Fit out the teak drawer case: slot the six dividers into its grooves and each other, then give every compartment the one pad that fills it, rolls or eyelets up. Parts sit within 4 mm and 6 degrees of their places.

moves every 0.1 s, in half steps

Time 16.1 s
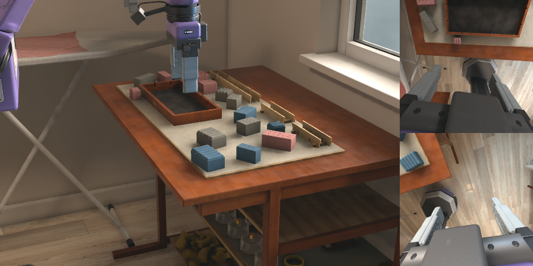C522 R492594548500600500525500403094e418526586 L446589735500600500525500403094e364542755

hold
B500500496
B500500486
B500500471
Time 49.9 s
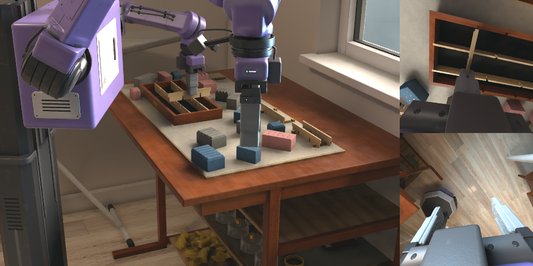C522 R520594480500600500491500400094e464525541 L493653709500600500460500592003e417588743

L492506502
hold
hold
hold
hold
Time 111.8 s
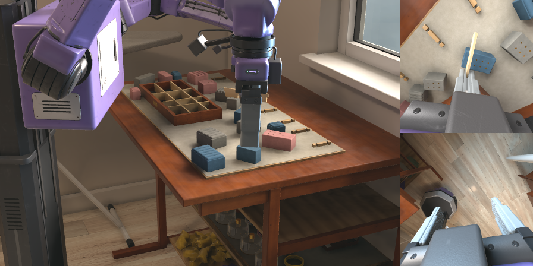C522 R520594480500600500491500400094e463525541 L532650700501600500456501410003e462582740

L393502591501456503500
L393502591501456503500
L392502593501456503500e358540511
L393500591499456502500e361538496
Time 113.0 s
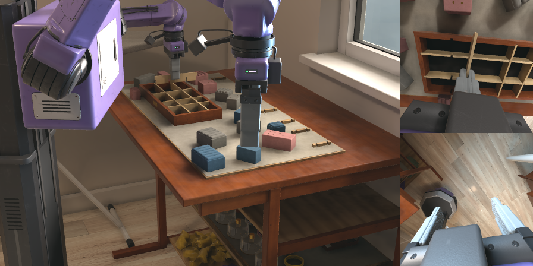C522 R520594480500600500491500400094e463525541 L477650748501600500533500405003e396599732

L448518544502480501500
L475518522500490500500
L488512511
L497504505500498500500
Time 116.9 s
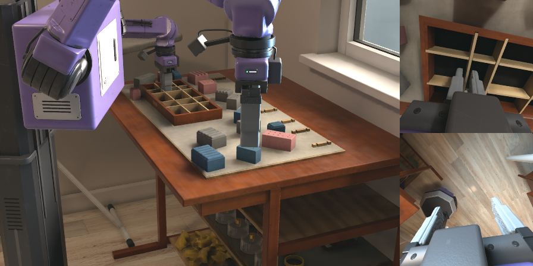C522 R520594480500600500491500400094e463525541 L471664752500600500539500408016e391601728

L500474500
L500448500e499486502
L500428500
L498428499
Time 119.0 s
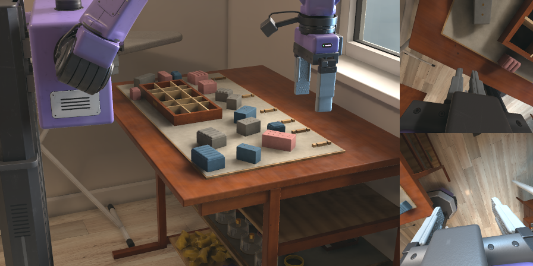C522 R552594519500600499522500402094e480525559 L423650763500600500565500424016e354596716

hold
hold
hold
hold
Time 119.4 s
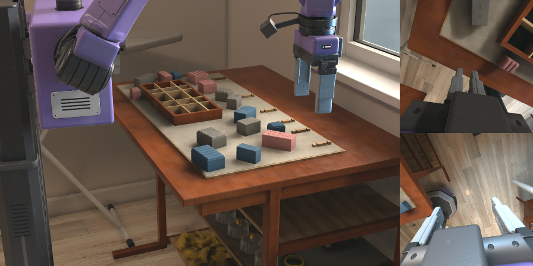C522 R552594518500600500521500402094e480525559 L424650763500600500564500424016e354596716

hold
hold
L519500511500502500540
L542502527500506500540
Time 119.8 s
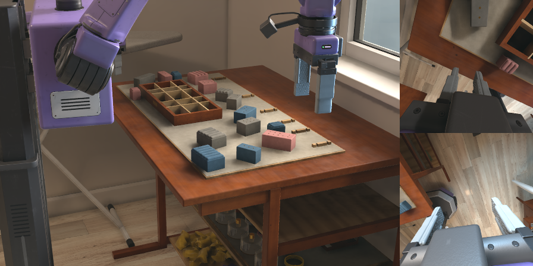C522 R552594518500600500521500402094e480525559 L426650764500600500564500423046e355595717

L578504552500512500540
L605506570500516500530e589498593
L622506580500520500500e610498598
L628504582500520500500
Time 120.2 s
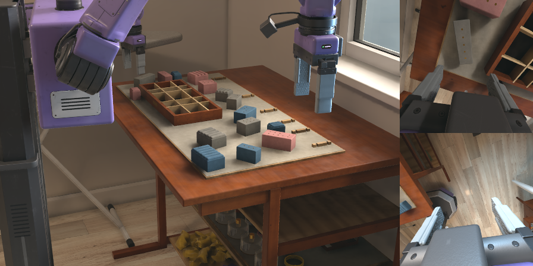C522 R552594518500600500521500402094e480525559 L444652776500600499556500417086e369595732

L628504582501520498500
L623504578503518499500
L601510565503514499500
L573512546503510499500
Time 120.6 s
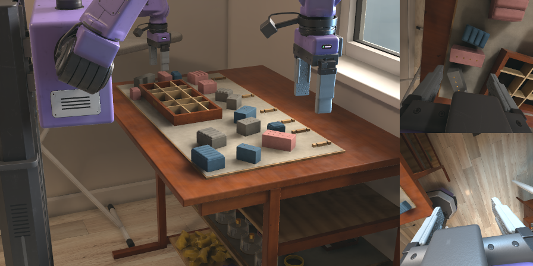C522 R552594518500600500521500402094e480525559 L464653789499600499547500412086e391590745

L538512526501506498500
hold
hold
hold
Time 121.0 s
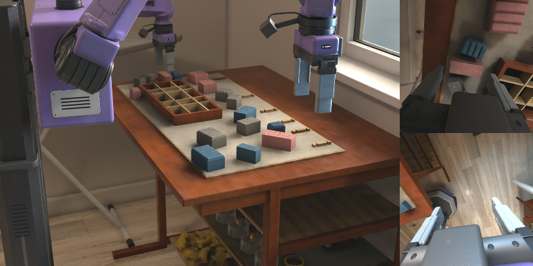C522 R552594518500600500521500402094e480525559 L467654791500600499545500411086e397589747

hold
L503520499
L503538499501500498500
L500544500
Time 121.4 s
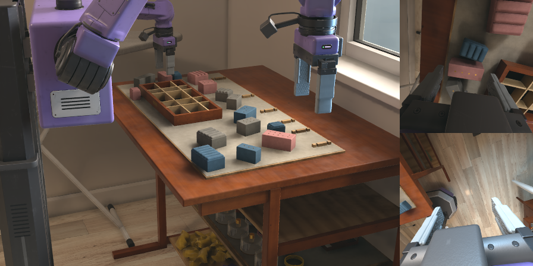C522 R552594518500600500521500402094e480525559 L468658791500600500546500411086e397589747

L500532500
L500518500
hold
hold
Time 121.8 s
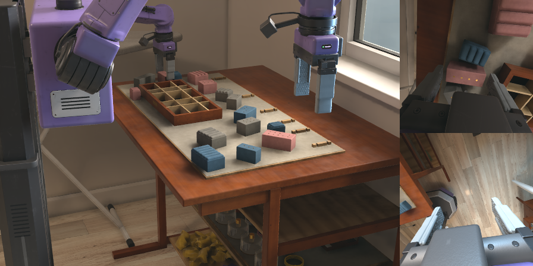C522 R552594518500600500521500402094e480525559 L468661791500600500545500411086e398589747

L500498500500500500476
hold
hold
hold
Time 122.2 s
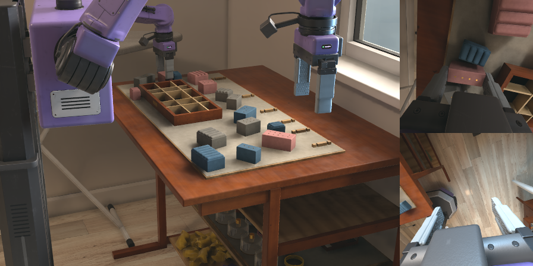C522 R552594518500600500521500402094e480525559 L468661791500600500545500411067e398589747

hold
hold
L498482499500500500490
L501462496500500500490
L512436472500502500490
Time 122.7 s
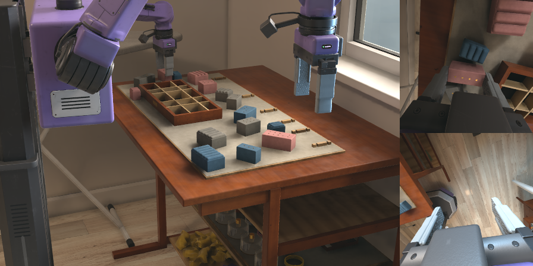C522 R552594518500600500521500402094e480525559 L468657791500600500546500411066e397589747

L525426442
L540434411
L548454392500502500500
L554476379
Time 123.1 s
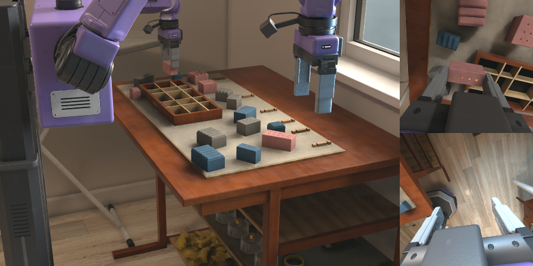C522 R552594518500600500521500402094e480525559 L475647775501600501544501410066e395589746

L557488376499504502500
L558496375
L555500375497504501500
L555500375
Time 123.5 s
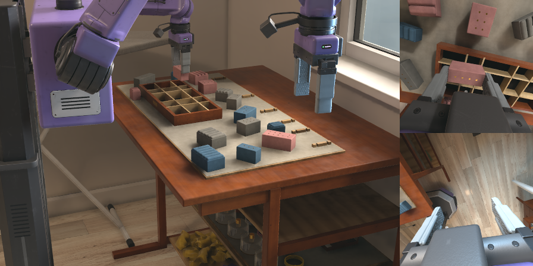C522 R552594518500600500521500402094e480525559 L485646754500600501542501409066e400587747

L555500375498504499500
L555500375
L555502375
L557500376498502499500e582484501
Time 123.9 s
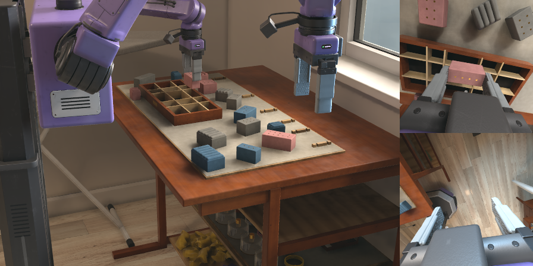C522 R552594518500600500521500402094e480525559 L495646732500600501541501409066e411584749

L555500378498504499500e591484495
L555500378e594484490
L552500383e593480484
L541508406500502500500e576484485
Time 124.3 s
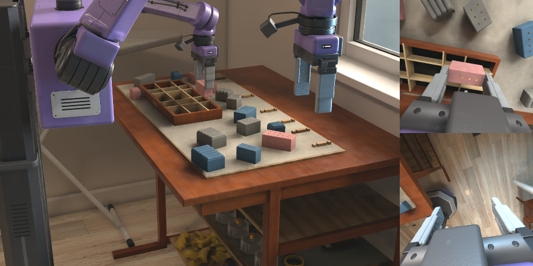C522 R552594518500600500521500402094e480525559 L504646710500600501540500408066e427581747

L529514437e556492485
L514512469e526502494
Le508504498
L501500498498500499500
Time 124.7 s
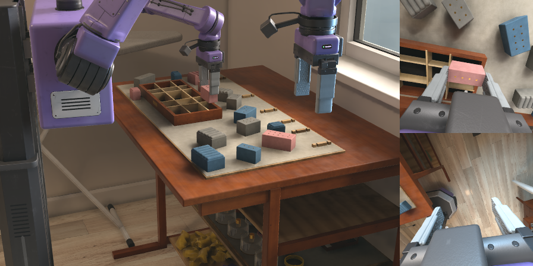C522 R552594518500600500521500402094e480525559 L507648705500600501539501408066e435581746

hold
hold
L500514500501500498500
L499528502
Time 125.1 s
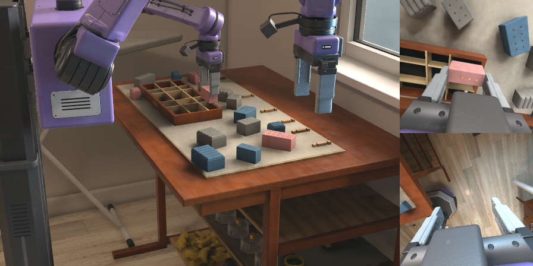C522 R552594518500600500521500402094e480525559 L507649705501600500539500408066e435581746

L499538502
L499538502
L502538501
L500540500
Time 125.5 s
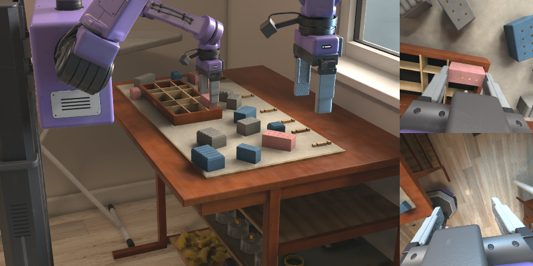C522 R552594518500600500521500402094e480525559 L507656705501600501539500408066e436582746

L500532500
L500522500
hold
hold
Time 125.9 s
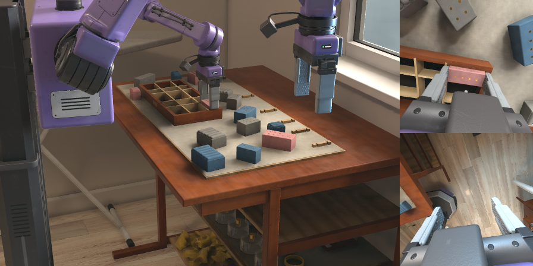C522 R552594518500600500521500402094e480525559 L507660705501600501539500408066e436584745

hold
L500500500500500500510
L500500500500500500509
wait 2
L500496500
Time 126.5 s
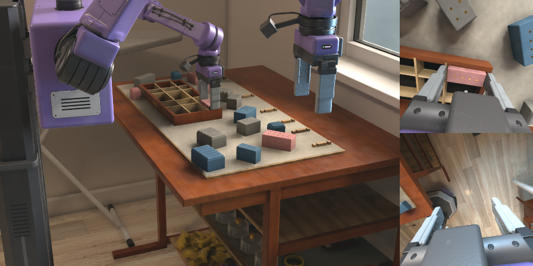C522 R552594518500600500521500402094e480525559 L507660705501600501539500408075e436584745

L500482500
L506466495
L532458468
L564460440
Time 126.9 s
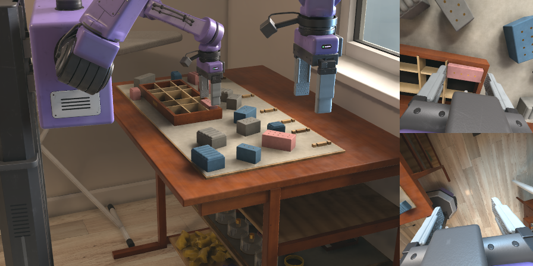C522 R552594518500600500521500402094e480525559 L509655704501600501539500408075e437582745

L591474415e609488449
L602488405500500500474
L603498401
L603500404498498499500
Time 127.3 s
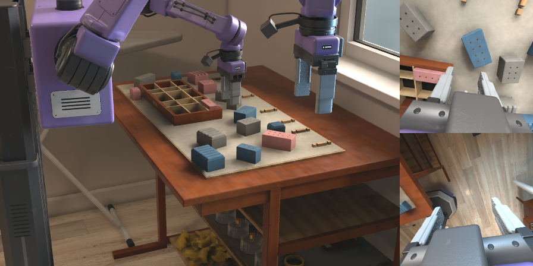C522 R552594518500600500521500402094e480525559 L526652688500600501539501408049e457580734

L603500404e600508404
L603500404e592512396
L603502404500500500500e585520384
L598502407e575520377
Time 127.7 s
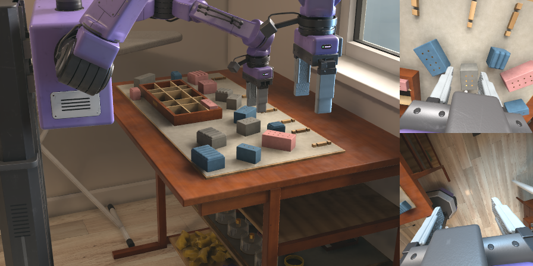C522 R552594518500600500521500402094e480525559 L544652671500600500540500408049e475581716

L577508427
L551512450
L525512478
hold
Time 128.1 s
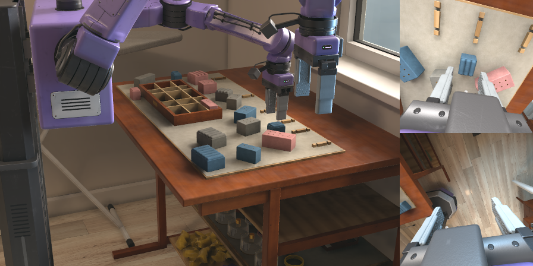C522 R552594518500600500521500402094e480525559 L555654660500600501540501408049e483584700

hold
L500502500
hold
L500504500
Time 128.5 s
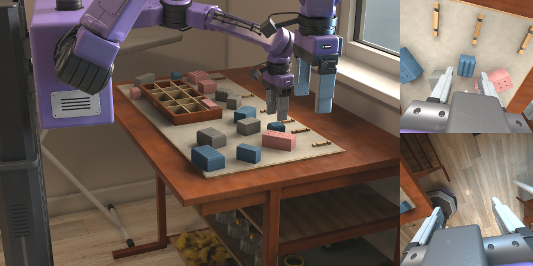C522 R552594518500600500521500402094e480525559 L555654660500600500540500408049e483584700

L502520501
L501538503
L500544500
L500534500
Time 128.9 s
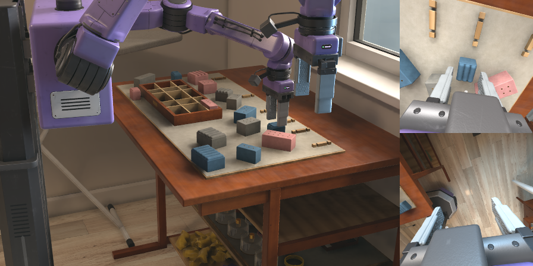C522 R552594518500600500521500402094e480525559 L555659661500600501540500408049e483587699

hold
hold
hold
L499500502500500500477
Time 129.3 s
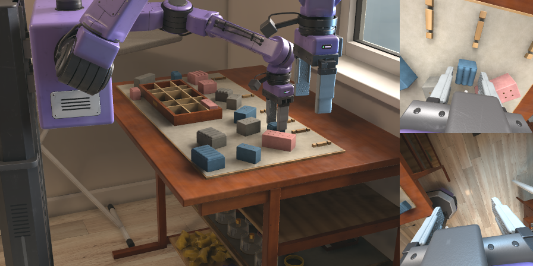C522 R552594518500600500521500402094e480525559 L555661661500600500540500408049e483588699

hold
L500500500
hold
hold
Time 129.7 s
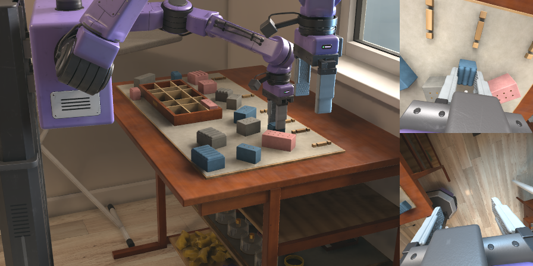C522 R552594518500600500521500402094e480525559 L555661661500600501540500408033e483588699

hold
L500482500500500500490
L496460502500500500490e495486514
L478432521500500500490
L454420541
